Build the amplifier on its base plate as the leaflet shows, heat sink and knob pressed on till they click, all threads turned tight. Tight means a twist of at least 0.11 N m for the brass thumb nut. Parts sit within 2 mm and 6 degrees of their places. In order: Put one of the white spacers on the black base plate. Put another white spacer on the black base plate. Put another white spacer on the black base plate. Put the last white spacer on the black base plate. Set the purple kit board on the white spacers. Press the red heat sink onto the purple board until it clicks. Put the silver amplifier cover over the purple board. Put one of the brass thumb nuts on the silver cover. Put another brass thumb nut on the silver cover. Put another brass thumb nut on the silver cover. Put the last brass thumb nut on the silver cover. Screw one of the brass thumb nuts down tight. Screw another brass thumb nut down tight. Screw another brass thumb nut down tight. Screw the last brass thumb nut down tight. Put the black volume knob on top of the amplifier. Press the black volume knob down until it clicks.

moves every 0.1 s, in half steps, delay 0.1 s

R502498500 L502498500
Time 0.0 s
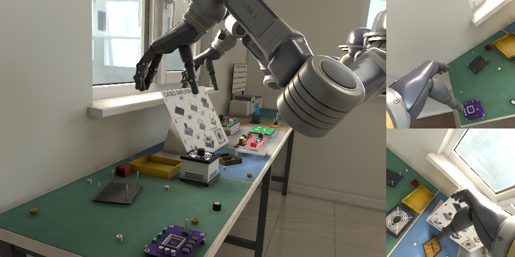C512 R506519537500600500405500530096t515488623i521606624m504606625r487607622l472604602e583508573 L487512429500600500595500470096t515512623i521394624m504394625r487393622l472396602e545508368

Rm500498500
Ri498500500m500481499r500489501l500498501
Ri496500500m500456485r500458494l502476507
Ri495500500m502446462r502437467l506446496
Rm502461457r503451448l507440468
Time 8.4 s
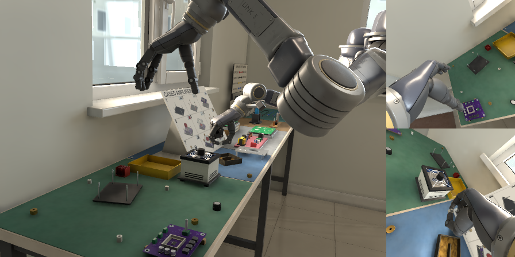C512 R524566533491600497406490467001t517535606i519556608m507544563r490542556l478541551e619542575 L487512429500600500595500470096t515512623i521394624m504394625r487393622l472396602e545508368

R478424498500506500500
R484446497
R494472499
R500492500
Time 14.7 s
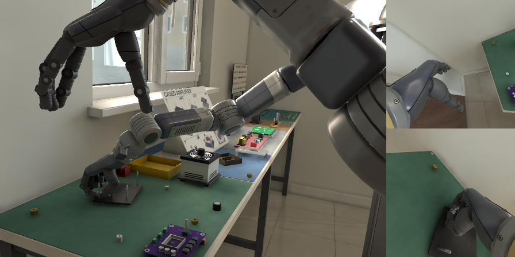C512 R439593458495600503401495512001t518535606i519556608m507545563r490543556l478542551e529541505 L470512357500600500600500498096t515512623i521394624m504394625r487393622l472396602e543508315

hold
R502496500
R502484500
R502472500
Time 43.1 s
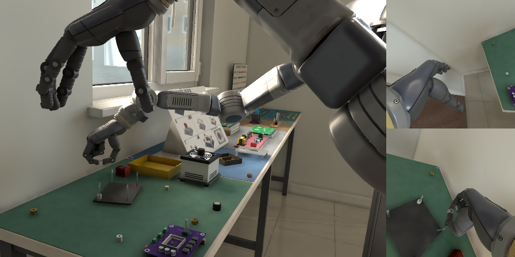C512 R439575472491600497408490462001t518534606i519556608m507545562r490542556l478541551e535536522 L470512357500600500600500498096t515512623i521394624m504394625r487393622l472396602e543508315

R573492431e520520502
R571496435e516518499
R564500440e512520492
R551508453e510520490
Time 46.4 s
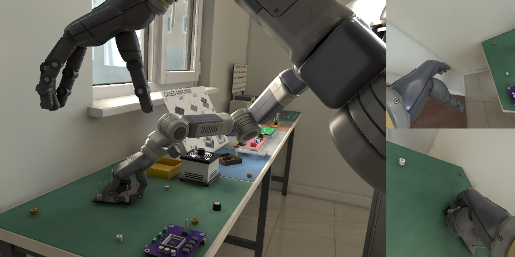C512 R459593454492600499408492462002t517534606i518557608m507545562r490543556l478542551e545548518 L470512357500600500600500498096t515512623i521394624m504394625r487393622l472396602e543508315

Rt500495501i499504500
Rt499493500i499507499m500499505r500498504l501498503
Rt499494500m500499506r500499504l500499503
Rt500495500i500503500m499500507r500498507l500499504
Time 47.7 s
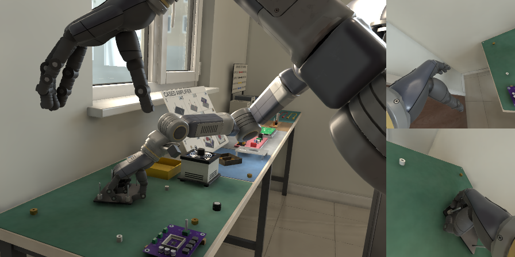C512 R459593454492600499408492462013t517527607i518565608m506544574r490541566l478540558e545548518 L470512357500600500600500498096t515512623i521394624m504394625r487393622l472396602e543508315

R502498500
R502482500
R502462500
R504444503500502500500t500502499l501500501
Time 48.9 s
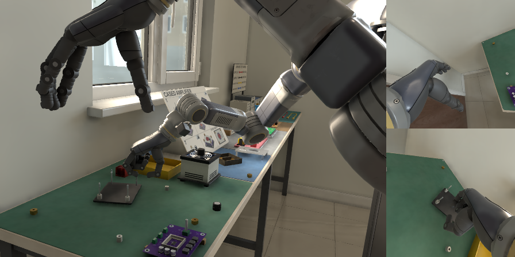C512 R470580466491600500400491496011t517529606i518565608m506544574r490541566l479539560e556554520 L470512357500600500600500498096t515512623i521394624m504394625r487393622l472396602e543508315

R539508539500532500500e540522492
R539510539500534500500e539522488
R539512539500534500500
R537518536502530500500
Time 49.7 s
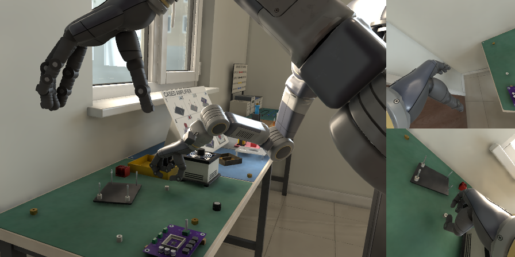C512 R484588481491600503408491538011t517529606i518565608m506544574r490541566l479539560e574563514 L470512357500600500600500498096t515512623i521394624m504394625r487393622l472396602e543508315

hold
hold
hold
hold
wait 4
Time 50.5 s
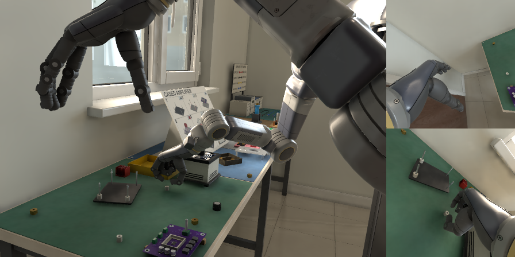C512 R484589481491600504408491539011t517529606i518565608m506544574r490541566l479539560e575563514 L470512357500600500600500498096t515512623i521394624m504394625r487393622l472396602e543508315

R500510500
R500520500500498500500
R502524500
R502522502e508500502
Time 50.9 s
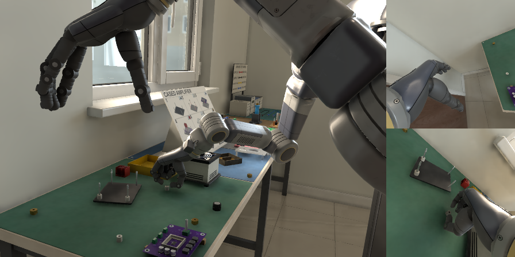C512 R484593481492600504408491538011t517529606i518565608m506544574r490541566l479539560e576564513 L470512357500600500600500498096t515512623i521394624m504394625r487393622l472396602e543508315

R502514502e504498503
Re500500502
hold
hold
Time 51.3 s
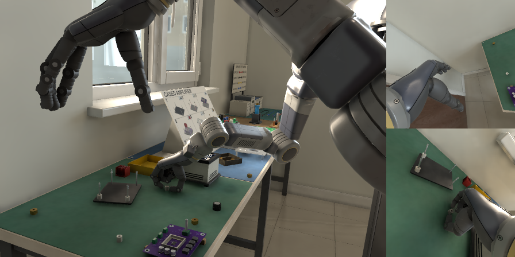C512 R484595481491600504408491538011t517529606i518565608m506544574r490541566l479539560e577564513 L470512357500600500600500498096t515512623i521394624m504394625r487393622l472396602e543508315

Rt500503500i500496500
Rt500504500i500495500
Ri500495500
Rt500503500i500495500
Ri501495500
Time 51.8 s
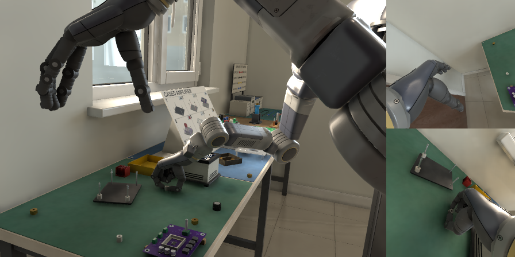C512 R484595481491600504408491538005t517532606i518561608m506544574r490541566l479539560e577564513 L470512357500600500600500498096t515512623i521394624m504394625r487393622l472396602e543508315

Rt500502500i501495500
Rt501500500i500499499
Rt500501499i500498498m500500499l500500499
Rt501503498i501496497m500500497r500500497l500500497
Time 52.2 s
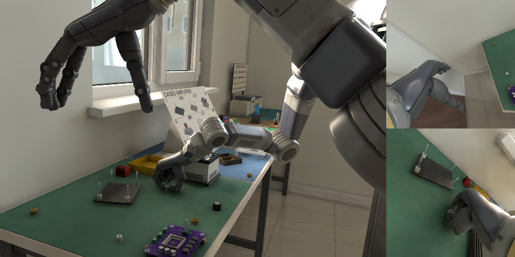C512 R484595481491600504408491538002t518533606i518557608m506544574r490541566l479539560e577564513 L470512357500600500600500498096t515512623i521394624m504394625r487393622l472396602e543508315

Rt500505497i501494497
Ri501495498m500500497r500500497l501500497
Rt500506498i501494498m500500497r500500497l501501498
Rm500500497l501501498
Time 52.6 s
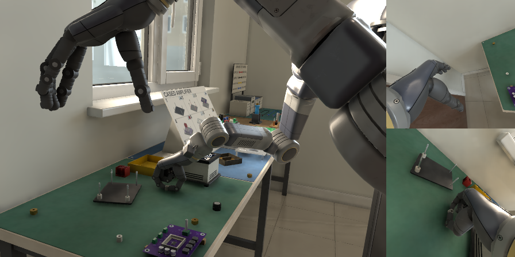C512 R484595481491600504408491538001t518534606i519556607m506544571r490540563l479540557e577564513 L470512357500600500600500498096t515512623i521394624m504394625r487393622l472396602e543508315

Rm500500497r500500497l500500498
Ri501494497m500500497l500500498
R502496500t501506497m500500497r500501497l500500498
R500478500
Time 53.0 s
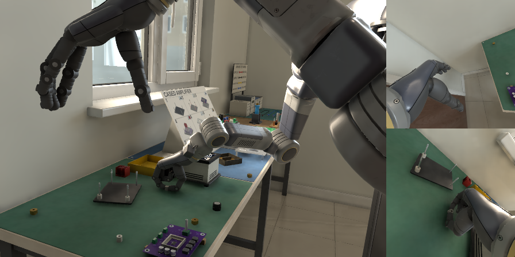C512 R484595481491600504408491538000t517535606i519556608m506544566r490540559l479540553e577564513 L470512357500600500600500498096t515512623i521394624m504394625r487393622l472396602e543508315

R496456501500498500500m500500497r500501498l500501498
R481434504500492500500
R460422506500486500500e431464539
R434434505500476500500m500501499r500501499l500501499e419450547
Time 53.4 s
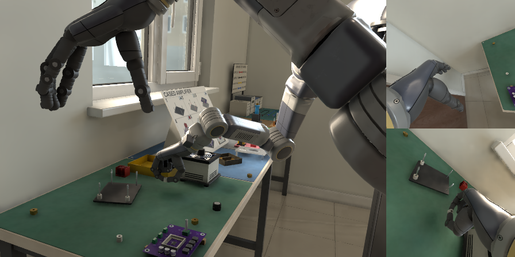C512 R480584481491600503406491534000t518535606i519556608m506544563r490541557l478541551e567559518 L470512357500600500600500498096t515512623i521394624m504394625r487393622l472396602e543508315

R411452504500466500500e420446541
R401470506498464502500e428446530
R398482508498464502500e434446521
R402492508500464502500e440450512
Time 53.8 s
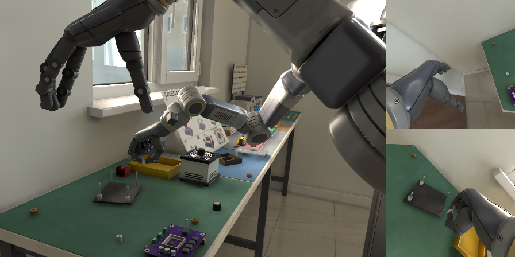C512 R460574482491600501401491510001t518535606i519556608m506545562r490542556l478542551e550547525 L470512358500600500600500498096t515512623i521394624m504394625r487393622l472396602e543508315

R412500508500468502500e446456503
R437512507500478502500e464470499
R464518507500486502500
R487514505
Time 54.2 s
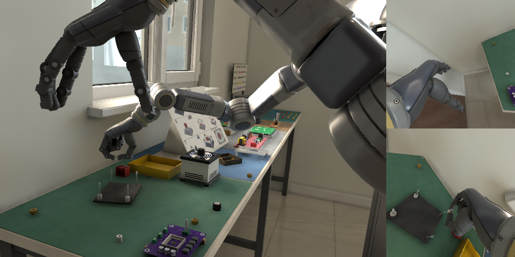C512 R443575482491600499401491489001t518535606i519556608m506545562r490542556l478542551e541540525 L470512357500600500600500498096t515512623i521394624m504394625r487393622l472396602e543508315

hold
hold
hold
hold
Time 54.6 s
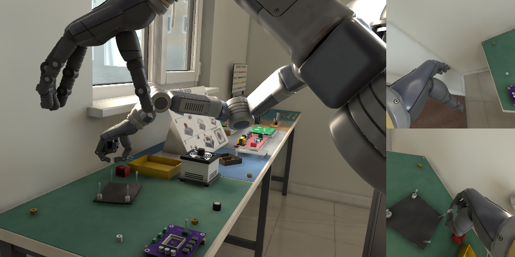C512 R442576483491600499401491487001t518535606i519556608m506545562r490542556l478542551e541540525 L470512357500600500600500498096t515512623i521394624m504394625r487393622l472396602e543508315

hold
R502502500
hold
hold
hold
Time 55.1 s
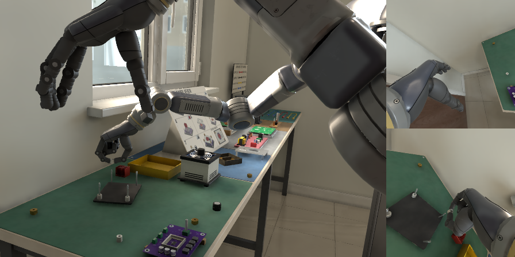C512 R442577483491600499401491487001t518535606i519556608m506545562r490542556l478542551e541540524 L470512357500600500600500498096t515512623i521394624m504394625r487393622l472396602e543508315

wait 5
R500506500504500501500
R498514500506500499500
R500520500
R500520502
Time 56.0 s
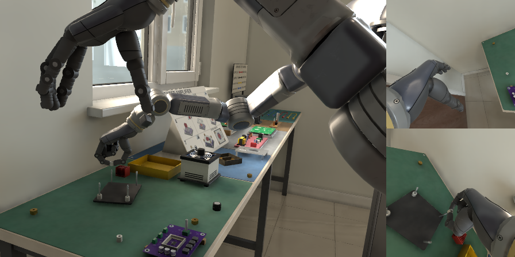C512 R441579483491600502401491487001t518535606i519556608m506545562r490542556l478542551e541541523 L470512357500600500600500498096t515512623i521394624m504394625r487393622l472396602e543508315

R502520500
R504520501
R502530500
R502538500
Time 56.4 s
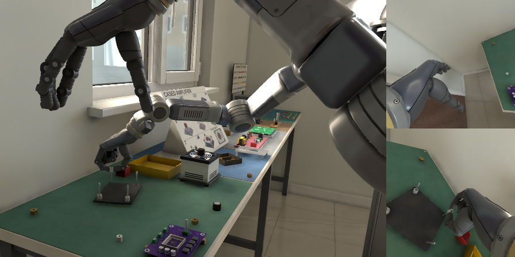C512 R441585483491600502401491487001t518535606i519556608m506545562r490542556l478542551e542543522 L470512357500600500600500498096t515512623i521394624m504394625r487393622l472396602e543508315

R502542500
R502538500
R502520500
hold
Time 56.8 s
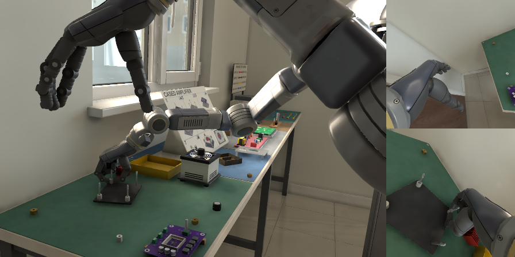C512 R441593483491600502401492487001t518535606i519556608m506545562r490542556l478542551e543545521 L470512357500600500600500498096t515512623i521394624m504394625r487393622l472396602e543508315

R502498500
hold
Rt501504498i500495497r500501500
Rt500501499i500498499
Rt500499500i500501500r500499500
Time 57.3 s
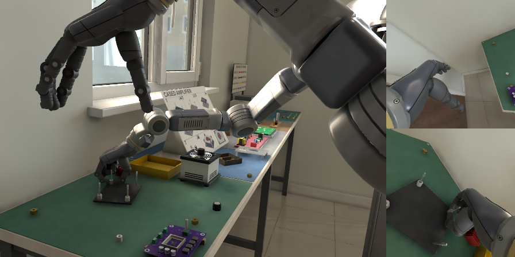C512 R441593483491600502401491487001t518535606i519556608m506545562r490542556l478542551e543545520 L470512357500600500600500498096t515512623i521394624m504394625r487393622l472396602e543508315

Rt500498500i501502500r500499500
Rt500496501i500503500
Rt500495500i500504500
Rt500495500i499507499m500499505r500500503l500498504
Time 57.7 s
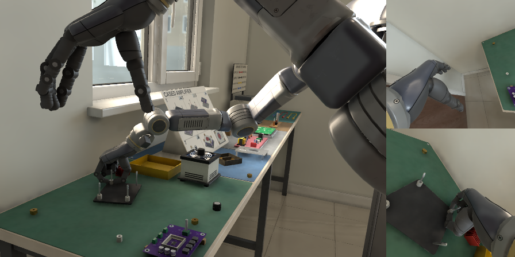C512 R441593483491600502401491487006t518531606i519559608m506545562r490542556l478542551e543545520 L470512357500600500600500498096t515512623i521394624m504394625r487393622l472396602e543508315

Rt500499500m500499506r500499504l500499503
Ri499503500m500500507r500499507l501498505
Rt500501500m500500506l500500503
Rm500500505r499499504l500500503
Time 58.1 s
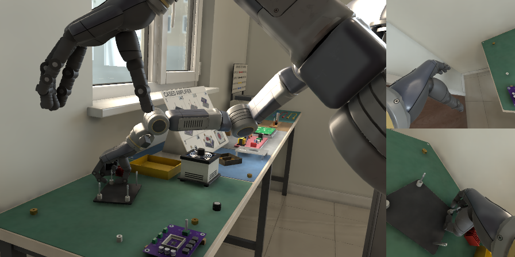C512 R441593483491600502401491487011t518529606i518565608m506544570r491541562l478540555e543545520 L470512357500600500600500498096t515512623i521394624m504394625r487393622l472396602e543508315

Rr499500502l500500502
R502496500m500500502r500500502
R502480500l500500501
R502460500l500500501e489482512
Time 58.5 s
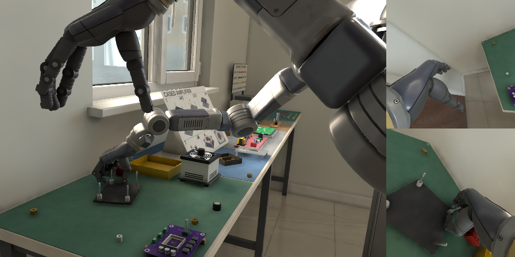C512 R441592483491600502401491487011t518529606i518565608m506544574r490540565l478540558e543545521 L470512357500600500600500498096t515512623i521394624m504394625r487393622l472396602e543508315

R503442496
R507434487l501499501
R516448454500504500500l501499501
R524466421500508500500
